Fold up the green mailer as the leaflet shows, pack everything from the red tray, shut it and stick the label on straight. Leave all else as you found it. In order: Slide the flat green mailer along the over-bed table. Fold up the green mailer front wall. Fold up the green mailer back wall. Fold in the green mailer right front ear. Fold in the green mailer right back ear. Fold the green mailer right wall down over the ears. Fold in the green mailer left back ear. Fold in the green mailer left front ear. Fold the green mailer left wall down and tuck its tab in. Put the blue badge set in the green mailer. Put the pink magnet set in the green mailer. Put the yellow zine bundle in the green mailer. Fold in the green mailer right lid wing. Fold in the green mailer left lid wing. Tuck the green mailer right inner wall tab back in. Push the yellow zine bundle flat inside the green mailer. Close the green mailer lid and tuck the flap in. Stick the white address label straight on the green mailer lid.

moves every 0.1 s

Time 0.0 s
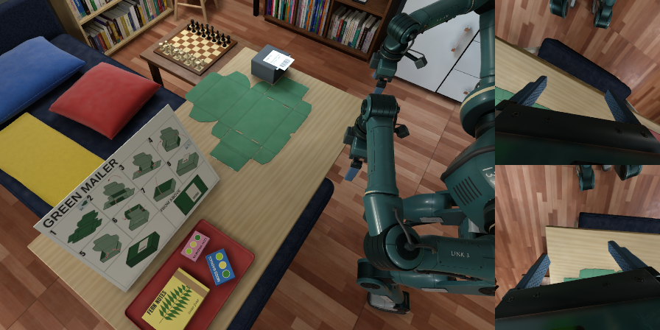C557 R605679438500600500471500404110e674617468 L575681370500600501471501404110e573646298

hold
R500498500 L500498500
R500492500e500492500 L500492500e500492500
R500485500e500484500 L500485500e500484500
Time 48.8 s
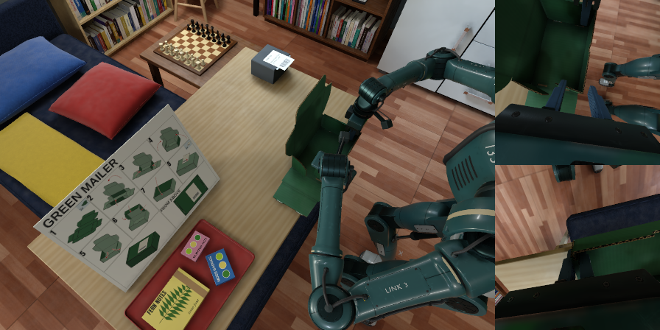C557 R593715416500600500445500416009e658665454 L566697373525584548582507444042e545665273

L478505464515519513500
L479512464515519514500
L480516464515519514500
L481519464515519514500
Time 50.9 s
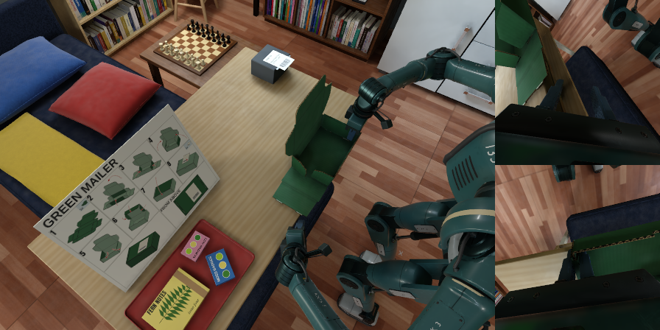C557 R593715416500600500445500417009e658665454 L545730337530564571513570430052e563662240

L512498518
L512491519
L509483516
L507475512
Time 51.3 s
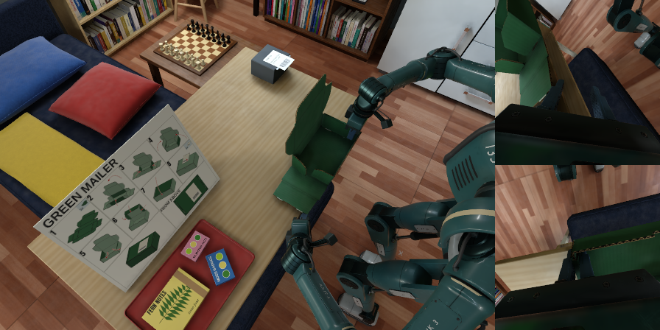C557 R594715417500600500445500417009e658665454 L549726343529565571513570430050e562662241

L505469510
L504467511500503503500
L505466514500506507503
L504466521498508511500
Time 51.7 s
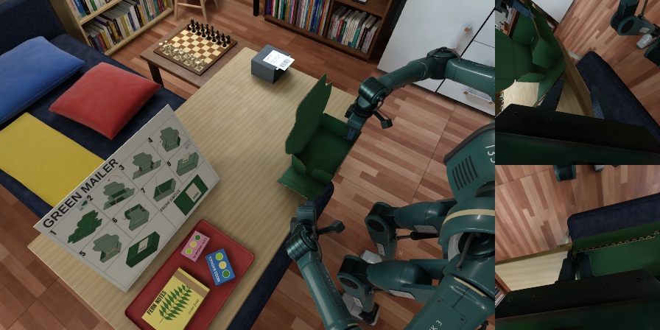C557 R593715417500600500444500417009e658665454 L551712348529565570507571430052e560658241

L503469529497510515504
L502474535496510516500
L500477539495510516500
L499482541495510516500
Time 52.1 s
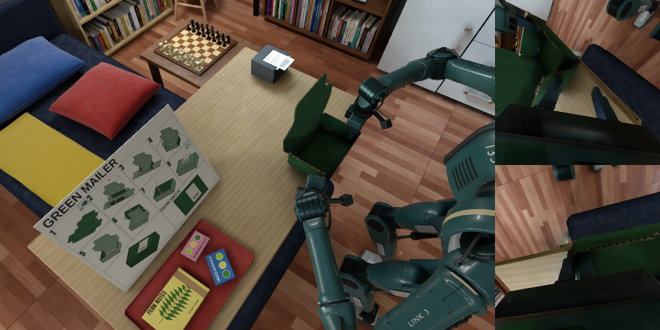C557 R593715416500600500444500417009e658665454 L552700362523575562481566427056e552663254

L498487540495510516504
L494492533495511516500
L489495526494511515503
L487500525494505514500
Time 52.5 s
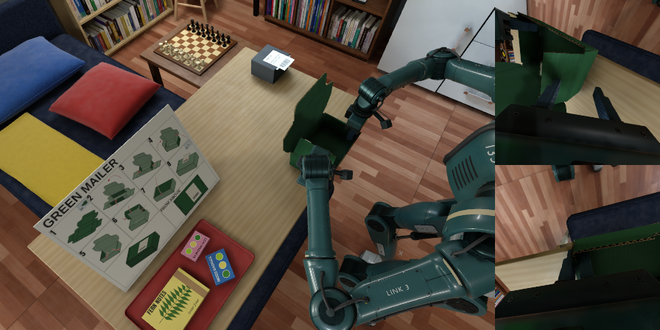C557 R593715416500600500443500418009e658665454 L549696376513584552455552427062e545665274

L488504526494500513500
L491508522494498513500
L493511517494497513489
L498512513497496513500
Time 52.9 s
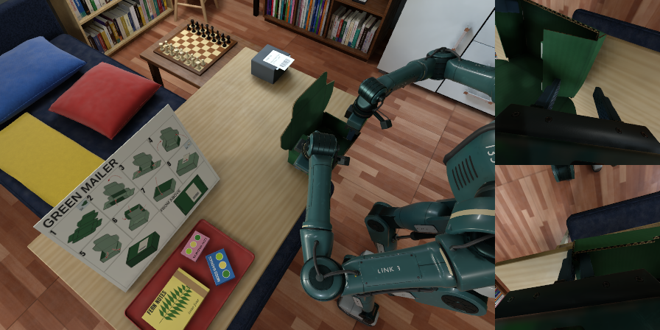C557 R593715416500600500443500418010e658665454 L545698385498589545447537423063e542665288

L502510511500495515485
L503511508501495515500
L502512505501496514497
L502514504502497514500
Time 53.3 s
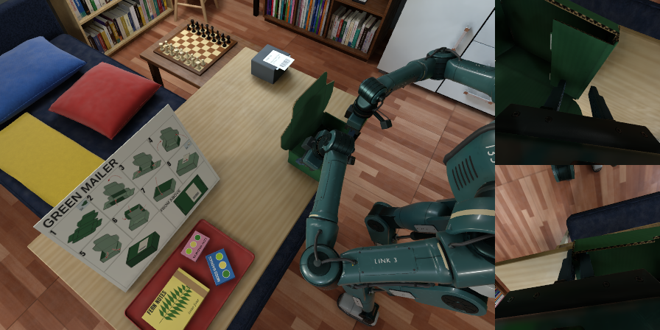C557 R593715416500600500443500418010e658665454 L546703389473586543446524419044e543667294

L501515502502498514497
L500516500502498513500
L499516498501498513487
L499512496501499512500
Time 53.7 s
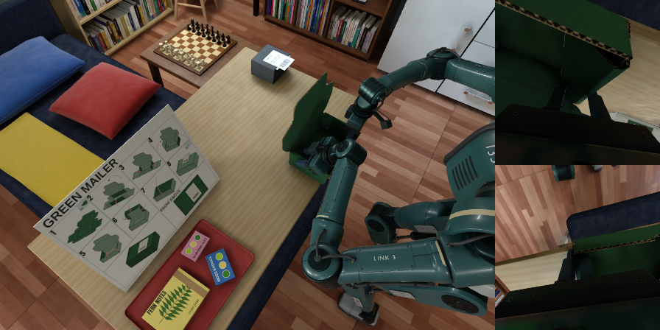C557 R593715416500600500444500417009e658665454 L545708390454577545445515418036e545671295

L500506496502500511484e501502499
L500504496501500509500e493487503
L499503496499501507490e488475507
L498502495497500504490e491480506
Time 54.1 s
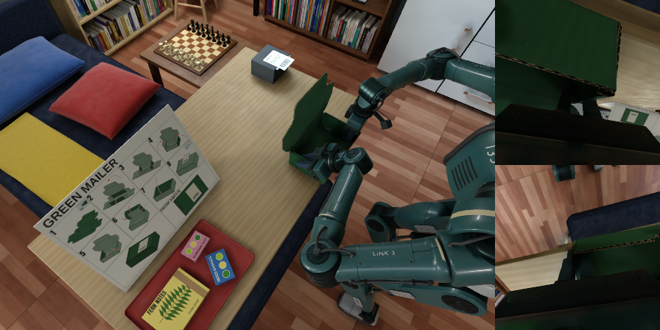C557 R593715416500600500444500417009e658666454 L544709388442568545443506418016e543666296

L498501496497500502500e497491503
L498501497497500501500
L498501498498500500493
L498501499499499500493
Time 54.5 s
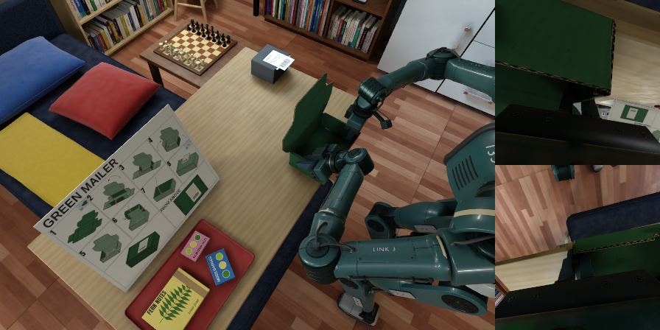C557 R593715416500600500444500417009e658665454 L544708387441568544443503418013e542664297

L499501499499499500494
L499502500499500500495
L500502501500500499495
L500502501500499499495
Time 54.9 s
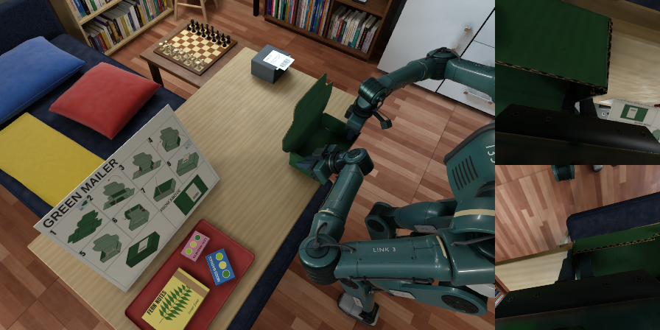C557 R593715416500600500444500417009e658665454 L544708387441568543442502418009e542663297

hold
hold
R496500501 L494500503
R490499503500499500500 L488499506
R484499504 L481499508
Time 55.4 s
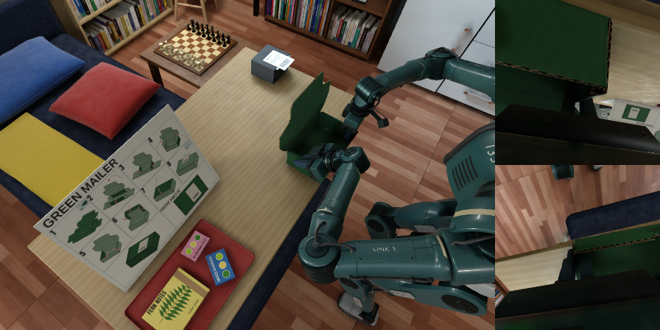C557 R590714417500600500443500418009e656665454 L541708388441569543442502419009e541663297

R482499505 L480499509501499500500
R484500504500499500500 L483500508501499500500
R489502503 L487501506
R494502500 L493502503
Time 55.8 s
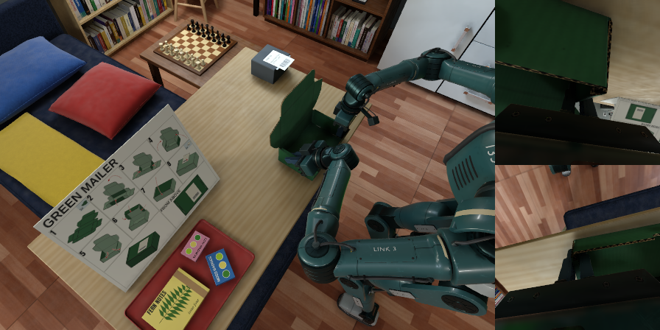C557 R584715420500600500443500418009e652664452 L535708390441568544442502419009e541661297

hold
L498502501500499499500
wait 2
L499511501
L499519501
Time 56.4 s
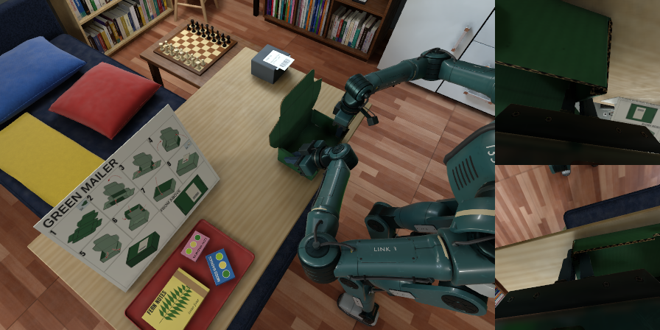C557 R584715420500600500442500418009e651664452 L534708391441568544441502419009e541661297

L499521501
R500502498499498500512 L499520500499499498490
L500514499
hold
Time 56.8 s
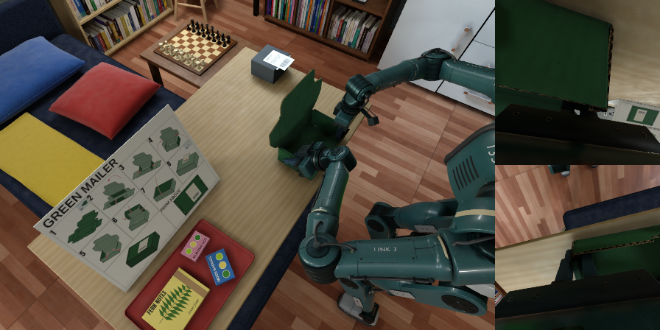C557 R584715419500600499443499418020e651665452 L534711391441567545441502419009e541662297

hold
R498500502502499501500
R491498507508498507500
R483496514515497513500
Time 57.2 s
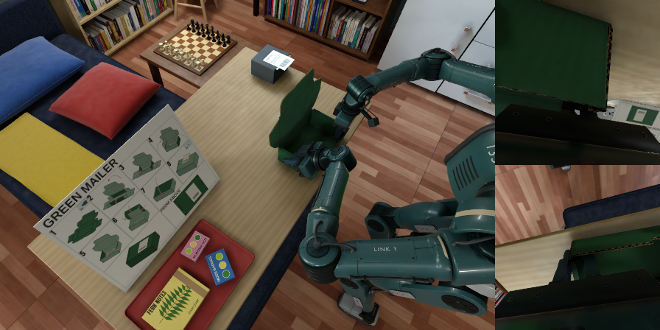C557 R583715420495600504445501417021e651664452 L534711391441567544442502419009e541662297

R476495520522497519500
R471494522526496522500
R471494522526495523500e501504499
R472494520525495522500
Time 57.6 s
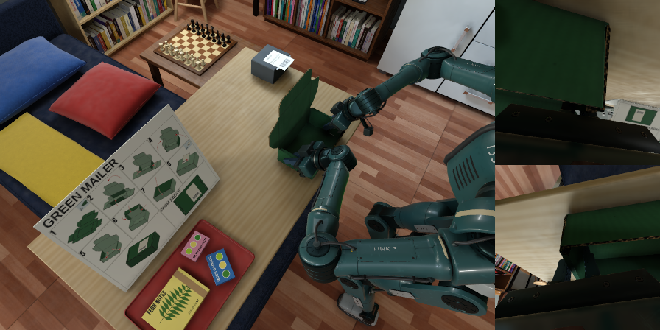C557 R572712429465586537448514416022e652664452 L534711391440567544443502418009e542663298

R477496517520497518500
R483498512514497513500e497496500
R490502507508498507500e496493501
R495504503503499502490e497495501 L502512499498502499512
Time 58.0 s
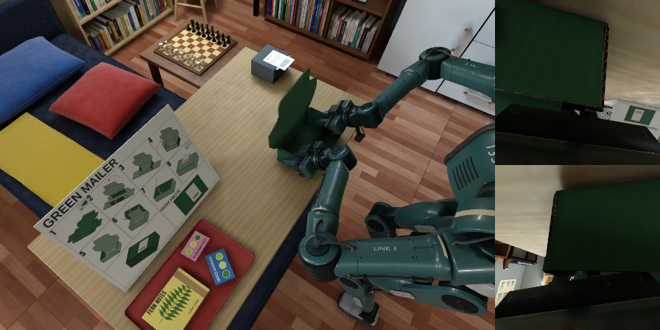C557 R565711433447567552448522418023e651663452 L534711391440567543444502417009e542663298

R498507501e497497500 L501509498493503503500
R498509501e497497500 L500505497488504506500
R499511500e495496499 L498498497488504508500
R500515500e494496499 L498496498490503508500
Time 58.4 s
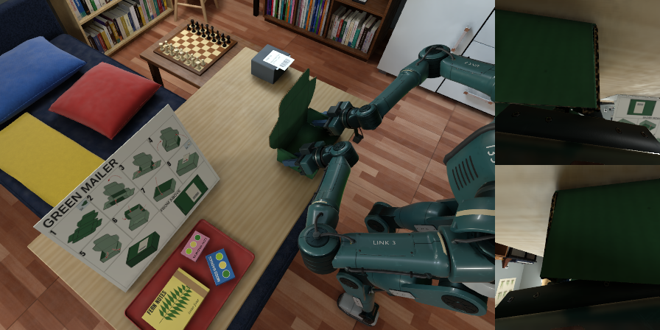C557 R564713434446566552448522417024e650661453 L534711390437569536441487421022e541661302

R501518500e493497498 L499498500494501505500
R501521500e495500498 L499502500498500502492
R501522500e495503497 L499506500
L498509501
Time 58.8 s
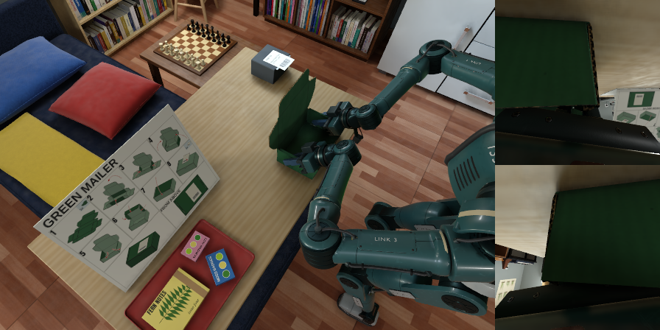C557 R564713434446567551448521417020e649658453 L534711390433567533441480422016e542660304

L499513501
R501522499501501498510 L499517501
L499520501
L499522501
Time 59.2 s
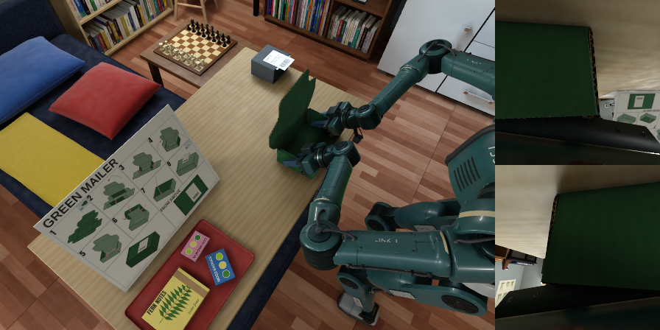C557 R565714434447568551448522417031e648658453 L534712390434568533441481422017e542661304

R500519499502501500490 L499521502
L498520502499501502510
R499518500502501502500 L498520502500501502504
hold
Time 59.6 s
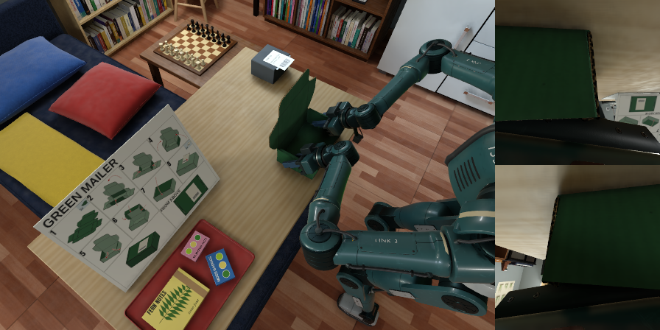C557 R565714434448569550449522417022e648658453 L534713390436570533440481422026e542661304

hold
R499518500503501502510
hold
hold
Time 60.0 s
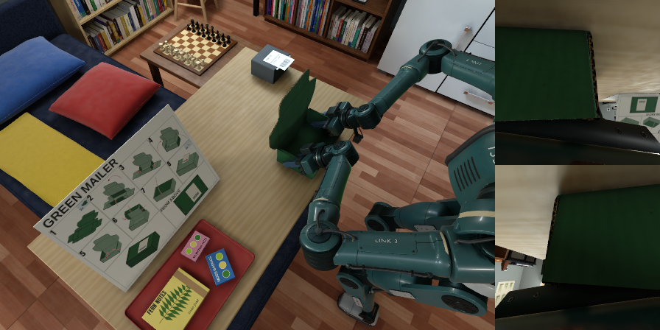C557 R565714434448569550449522417032e648658453 L534713390437570533439481423021e542661304

hold
R500516500 L497517501
R503503498 L497516501
R505487495 L497514501
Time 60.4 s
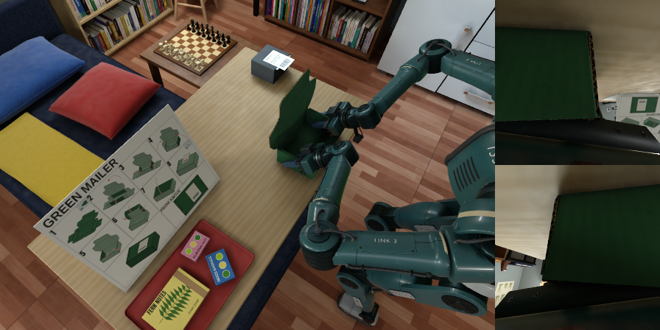C557 R565714433448569550449522417032e648657454 L534713390437570533439481423021e542661304

R506466492
R501450489501500503500
R487455478495494503500
R471462468489488505500
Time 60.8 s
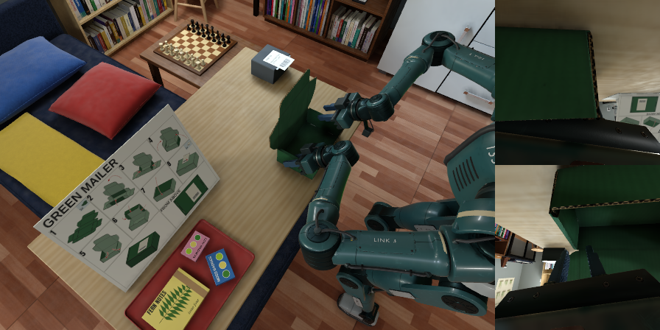C557 R565696427444568547451519415032e647651455 L534713390437570533439481423021e541661304

R463465463487486506500
R463468467487486506500
R465482488492491504500 L497514501
R467497511497497501500
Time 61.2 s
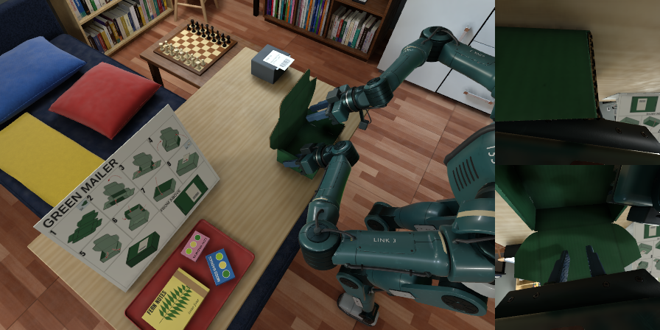C557 R550683415432569525466501406032e641646453 L534713390436570533439481423021e542661304

R467507521
R470508521
R481507514
hold
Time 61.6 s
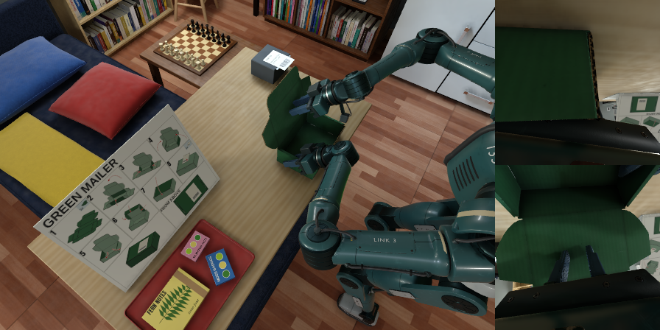C557 R538685422432570524467500406032e637646451 L534713390436570533439481423021e542661304

hold
hold
R514503496485507495497 L498501500500499503519
R529502490469514491500 L501486497500499503540
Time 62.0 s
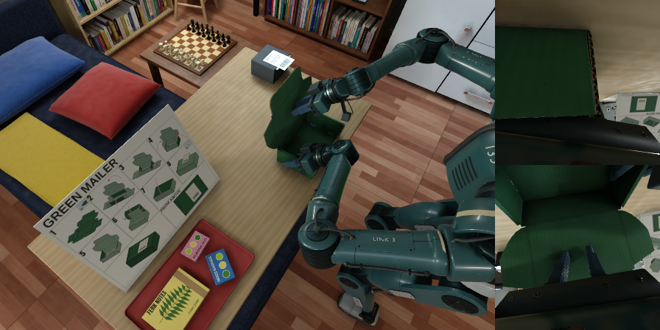C557 R542685420437576518460488409029e638646451 L534712390436570532440480423029e541661304

R536501490463517489500 L512463488502499504540
R537497494463517488500 L521448477502497501537
R536494504463517487500 L511459469503485491500e493479488
R534492514463517487500 L496478465504471480500e495485486
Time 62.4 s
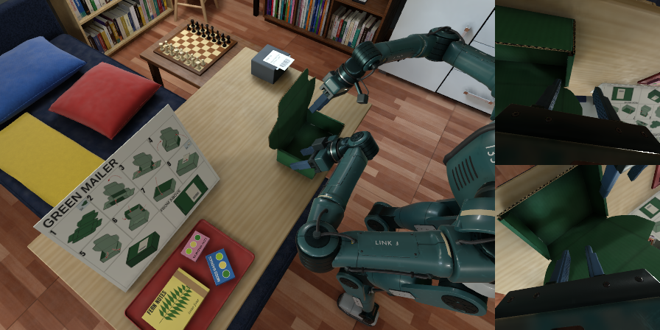C557 R555684419451587491437457435029e649649456 L540696381436572528446485417061e539653300

R533490520463517488500 L484492463505463474500e497495479
R533489521463517488500 L478499461506460472500
R533489521463517488500 L475501459506458470500
R531489522463516488500 L474501460506458470500
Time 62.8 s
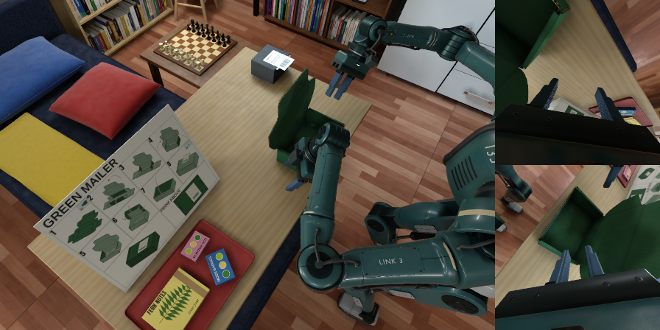C557 R571678429459577452415448488029e665652460 L530694362467594503508506401071e538652289

R524489523463516489500 L473501462506459471500
R516488524463517489500 L471501463506459473500
R504488526463517488500 L469500463506456482500
R493488529463516488500 L468500463503452493500
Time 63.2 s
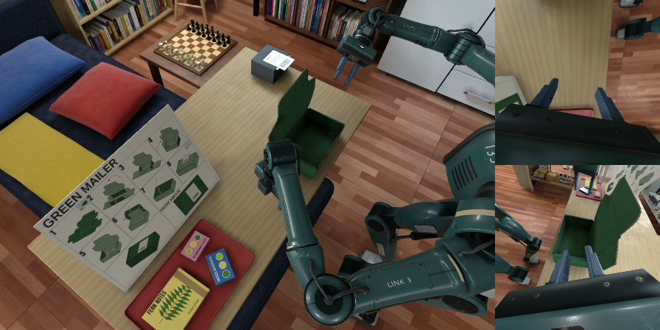C557 R576673441454550427411471536029e673656461 L517694346498600502569503428071e540653276

R485488530464516489500 L467500463500450499500
R482489529466515490500 L467500463500450500500
R487494518479509493500 L467500463500450500500
R495498505493503497500 L467500463499451501500
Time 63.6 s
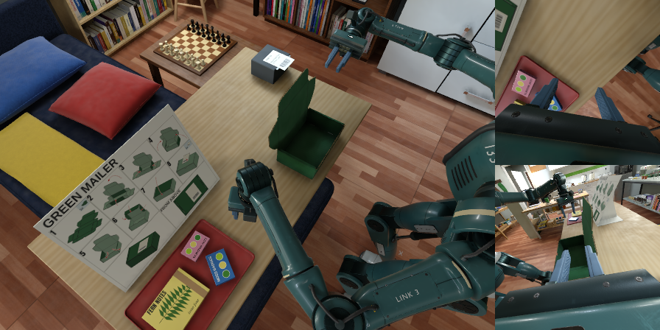C557 R570669451445526420418500557029e666659459 L503694329498600501600502495071e542651267

L466503462499454501500
L465509461500460500500
L462520458500476500500
L462527458499492501500
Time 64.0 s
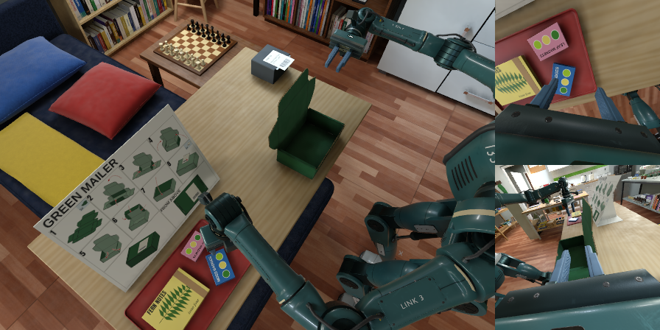C557 R570669450445526421418500557029e666659459 L489698314498600500591501541071e544651263

R500501500 L476520473499499501500
L492508491
hold
hold
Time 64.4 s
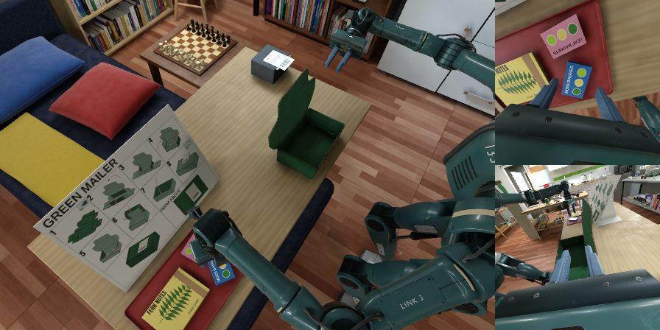C557 R570669451445526421418500557029e666659459 L483703307498600499591502542071e544652262

L500517494500500500500
L501533490
L501534492
L500525498
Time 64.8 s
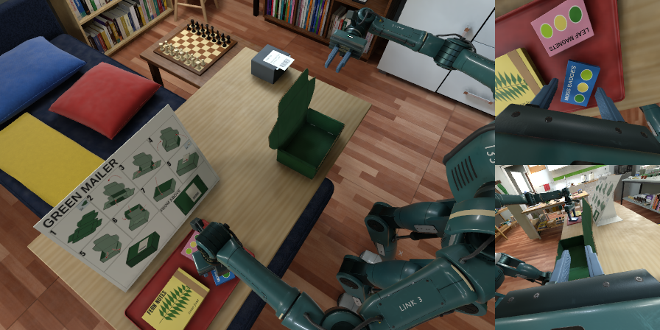C557 R570669450445526421418500557029e666659459 L483714304498600499591502542071e545655261

L500514501
hold
hold
L500500500500500500476
hold
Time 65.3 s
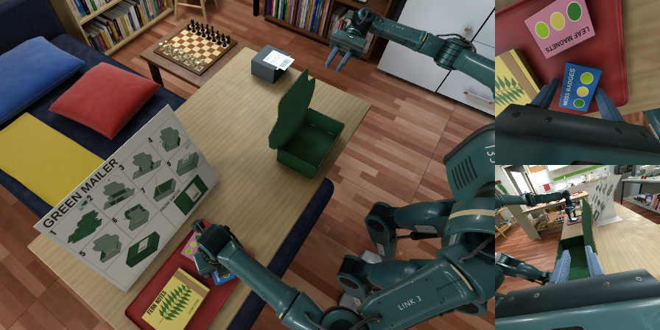C557 R570669450445526421418500557029e666659459 L483717304498600499591502542067e545656262

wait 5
L500500500500500500504
hold
hold
hold
hold
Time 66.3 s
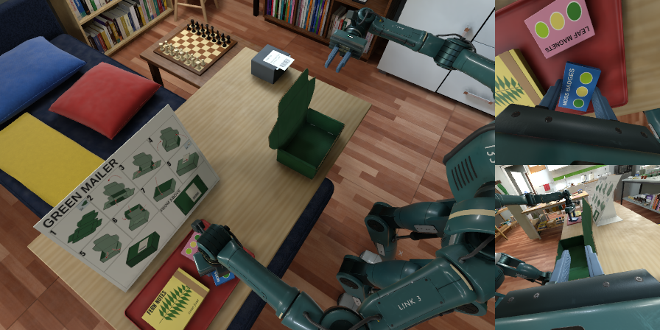C557 R570669450445526421418500557029e666659459 L483717304498600499591502542054e545656262

L500472500500506500500
L502445503500512500500
L511442515500516500500
L523457530500517500500
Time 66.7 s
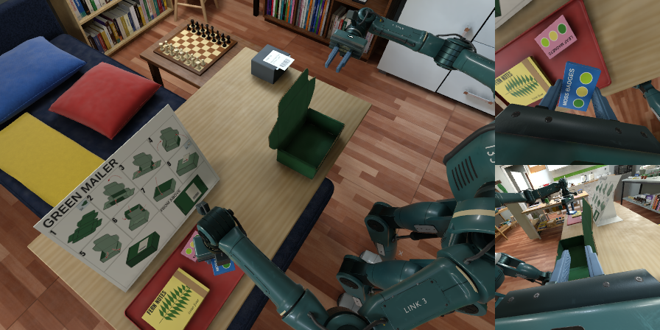C557 R570669450445526421418500557029e666659459 L487697309497600500597503524054e545650260

L533477543500516500500
L539493550500515499500
L541501553500515499500
L541502554500515499500
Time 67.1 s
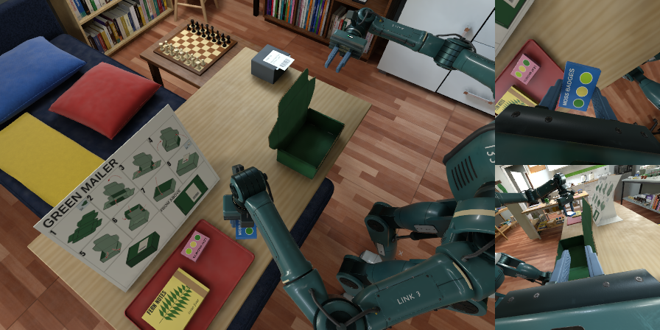C557 R570669450445526421418500557029e666659459 L503694330497600500600503502054e542651266

L541501553500514500500
L541501553501514500500
L541501554501514500500
L540501554500514499500
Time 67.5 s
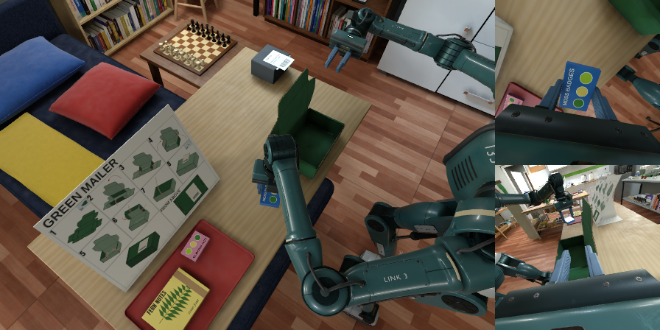C557 R570669450445526421418500557029e666659459 L519694351497600501598503483054e540655280

L539501555500514500500
L537501555500514500500e498494547
L537500556500514500500e501491550
L537499556501514500500
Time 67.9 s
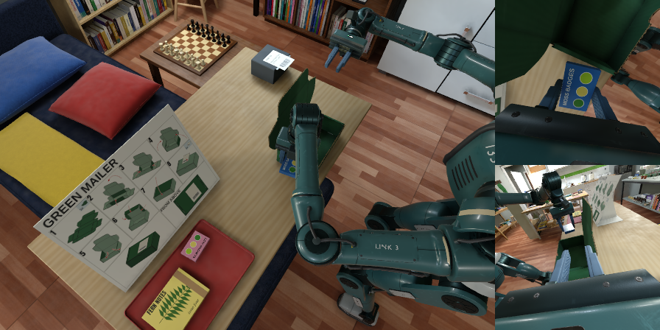C557 R570669450445526421418500557029e666659458 L537694378498600501592502460054e539654302

L536500556501514500500
L535502556501513500500
L535505556501508500500
L532507552
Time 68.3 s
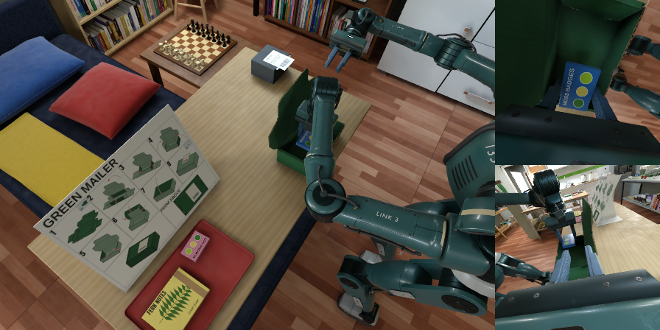C557 R570669450445526421418500557029e666659458 L553696403498600501584502446054e546653326

L519505533
L505502511
hold
L499500499
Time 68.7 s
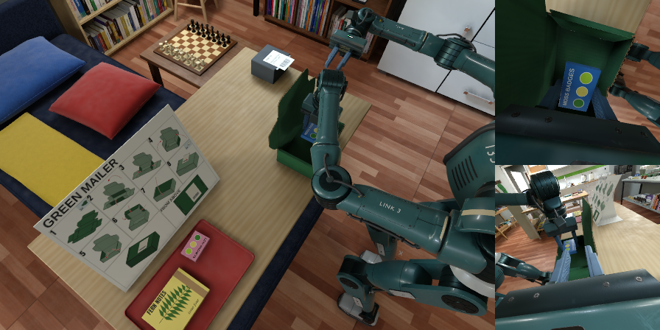C557 R570669450445526421418500557029e666659458 L556697408498600502584503446054e550652334

L500503500
L501517500
L501533499500501500500
L502540498500502500500
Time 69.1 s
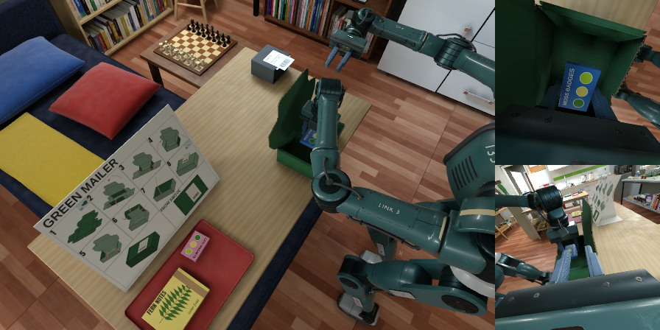C557 R570669450445526421418500557029e666659458 L556704409498600502584502446054e551655333

L502539498500502500500
L501528499
L500515500
hold
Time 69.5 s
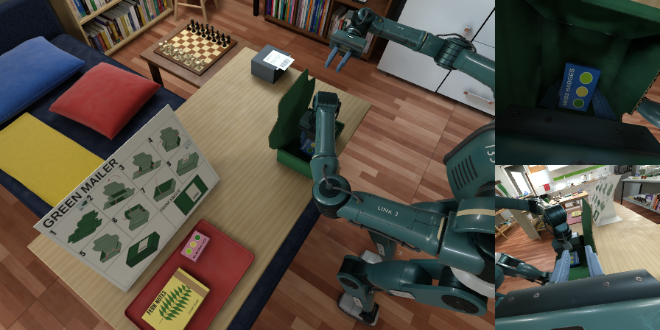C557 R570669450445526421418500557029e666659458 L556716408498600502583502445054e553661332

L500501500500500500512
L500500500
hold
hold
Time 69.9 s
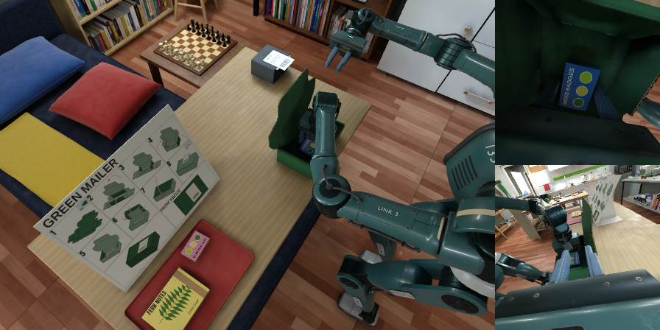C557 R570669450445526421418500557029e666659458 L556717408498600502583503445066e553661332

hold
hold
L500471499501490500525
L497444496502479501500
L487442482504472501500e483484481
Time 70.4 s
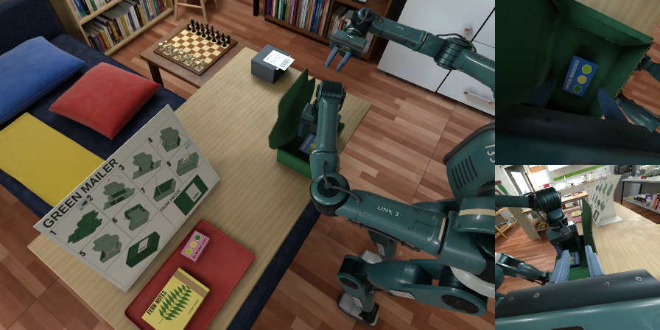C557 R570669450445526421418500557029e666659458 L556705407497600503590504458080e550656331

L477458465504470501500e479494465
L468478452504471501500e479502453
L463494446503474501500e482506444
L461501442503475500500
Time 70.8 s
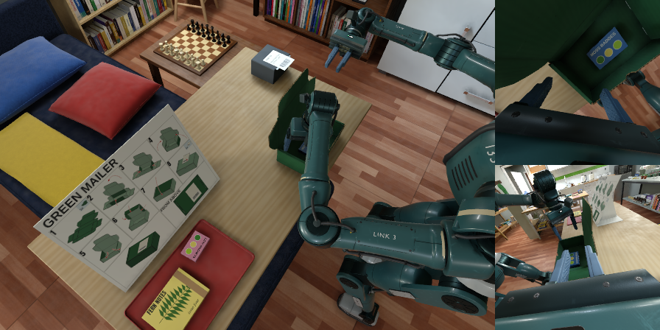C557 R570669450445526421418500557029e666659458 L541693386493599508600507504091e542656312

L461502442503475500500
L460502443503475500500
L459502445503476501500
L454501448502475501500
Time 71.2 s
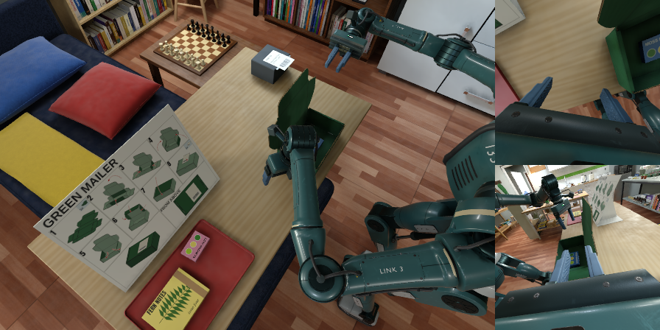C557 R570669450445526421418500557029e666659458 L524694361488599510591507541091e539657286

L450500453502475501500
L446499458503476500500
L444499460503476501500
L444499461503475501500
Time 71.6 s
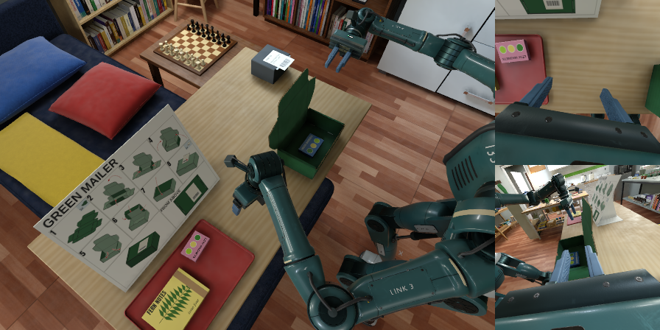C557 R570669450445526421418500557029e666659458 L500694342484598509570504571091e541654272

L443500462503476501500
L443504462503479501500
L444510462502483502500
L446519464501490502500
